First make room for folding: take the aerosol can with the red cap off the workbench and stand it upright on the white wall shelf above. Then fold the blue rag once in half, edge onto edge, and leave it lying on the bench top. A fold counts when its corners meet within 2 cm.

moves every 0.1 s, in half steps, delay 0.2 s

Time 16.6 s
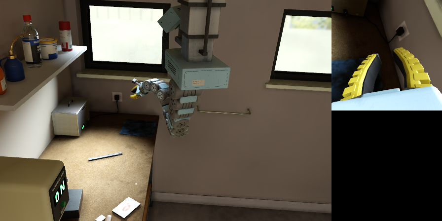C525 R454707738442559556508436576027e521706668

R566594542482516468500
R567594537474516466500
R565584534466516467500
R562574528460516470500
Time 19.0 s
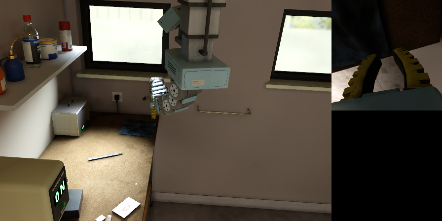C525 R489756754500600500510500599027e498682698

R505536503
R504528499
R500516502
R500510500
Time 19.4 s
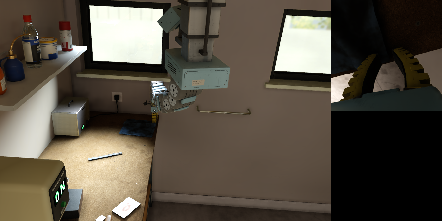C525 R490765754500600500510500599027e498682700

R502508498
hold
hold
R502508498500500500472
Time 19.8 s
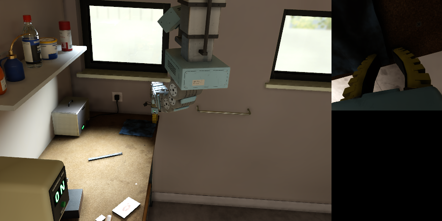C525 R490766754500600500510500599027e498682701

hold
hold
R500506498
hold
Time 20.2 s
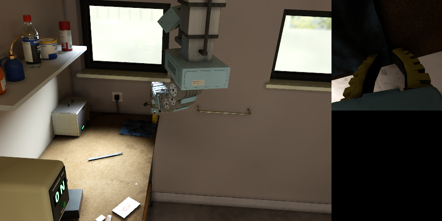C525 R490766754499600499510501599016e499682701

hold
R499502494e495500497
R497494492
R490484488500498500500
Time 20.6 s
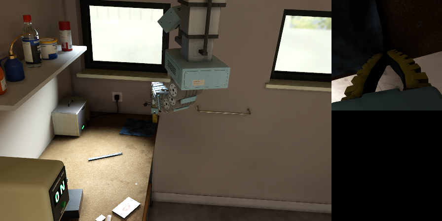C525 R490766754500600500510500599000e499682701

R483472481
R473464472500498500500
R465462463500498498500e492516463
R462470454e489510459
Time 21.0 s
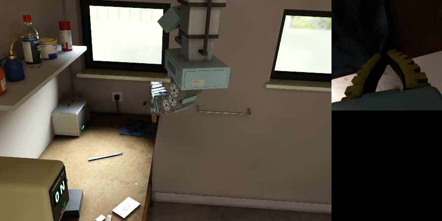C525 R487761751499600500509500600000e498686694

R459476450e493508461
R466484443498500500500e501506457
R471490438e517512459
R479494435e536518463
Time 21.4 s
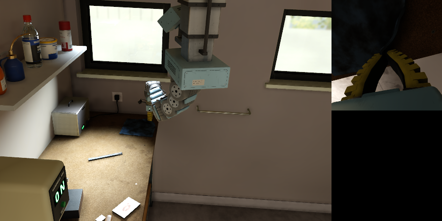C525 R479755741500600501508499600000e497689685

R491500433e551520467
R498504431e562520471
R508506428
R518508428
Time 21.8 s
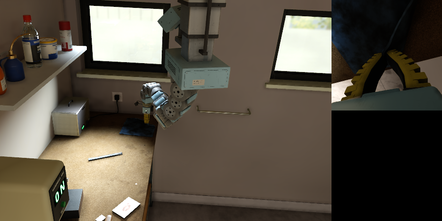C525 R476754726500600501508499600000e508693677

R523506431
R526506437
R525506445
R519502456e536516484
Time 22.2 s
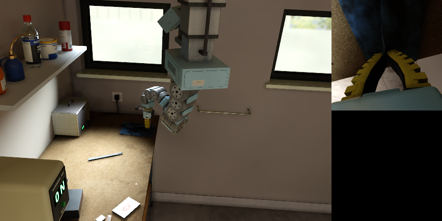C525 R480755711501600501509499600000e523696672

R513500471
R508502485
hold
hold
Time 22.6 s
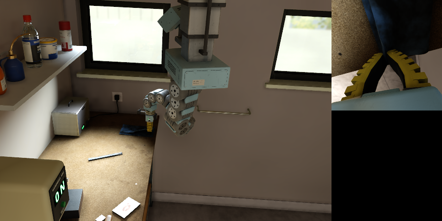C525 R484756703500600501508499600000e529699669

hold
hold
hold
R502500500
hold
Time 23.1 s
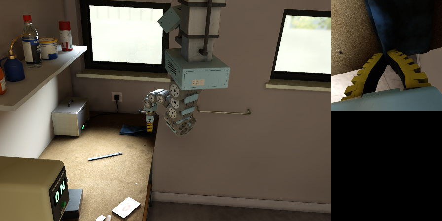C525 R484756702500600500509500600000e529699669

hold
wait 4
R504506497
R507512493
R510520490
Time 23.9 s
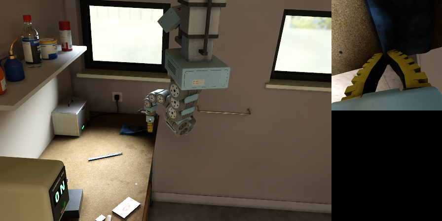C525 R484756702500600500509500600000e529699669

R511524492
R507520495
R504514497
hold
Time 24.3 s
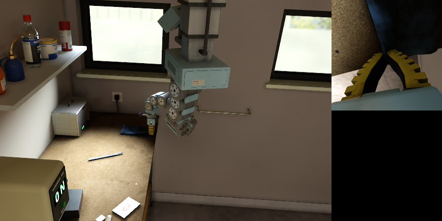C525 R487761700501600499509500600000e531701667

R500502500
hold
hold
R500500500500500500526
hold
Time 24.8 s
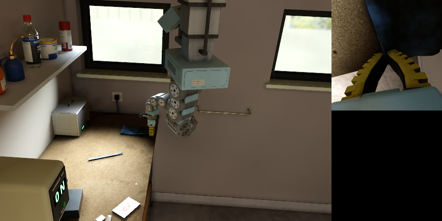C525 R487762700500600500509500600000e532702666

hold
hold
hold
R499500496
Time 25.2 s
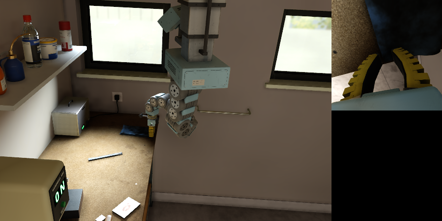C525 R487762700500600500509500600027e532702666

R499500492
R500500486
R499498480
R498490478
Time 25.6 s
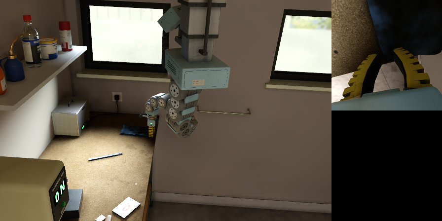C525 R487762699500600500508500600027e533702665

R498480478
R499470482
R500468486e509476505
R501474494e508470509
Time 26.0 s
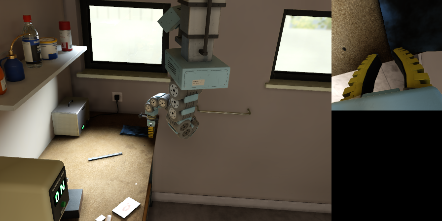C525 R486759694500600500508500600027e534701664

R500482498e505480505
R500490498e501490504
hold
hold
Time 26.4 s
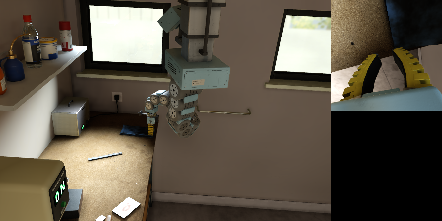C525 R486754693500600500509500600027e535697665

hold
R496490503502500502540
R492476503505500503540
R486456502509500503540
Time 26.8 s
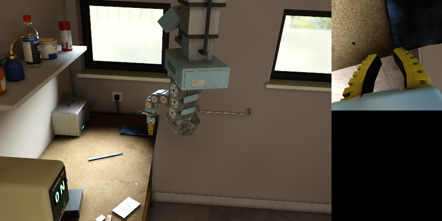C525 R486753693500600500509500600031e535696666

R478440504511500504540
R475436506514500508526
R474440504514500508500
R478454502511500506500
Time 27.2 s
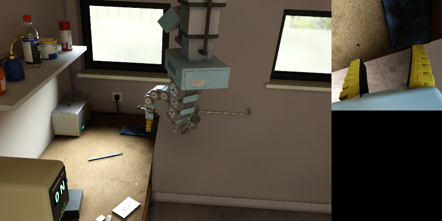C525 R482741694496599509509491599092e536689667

R485472505507500505500
R492490501503500504500
R496498501
R500500500
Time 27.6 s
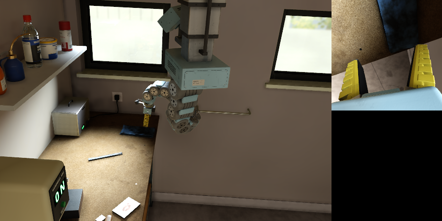C525 R478733694492599516509485598092e535685668

hold
hold
hold
hold
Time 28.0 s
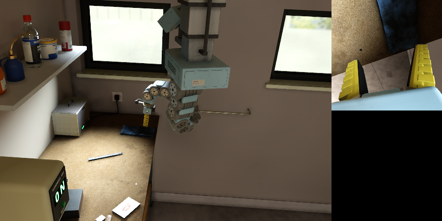C525 R478733694492599515509485598092e535685668

hold
hold
hold
hold
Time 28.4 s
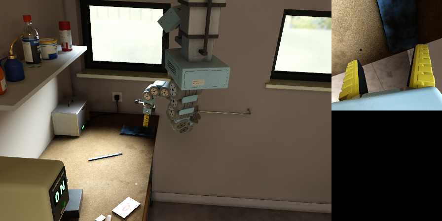C525 R478733694492599515509485598092e535685668

done
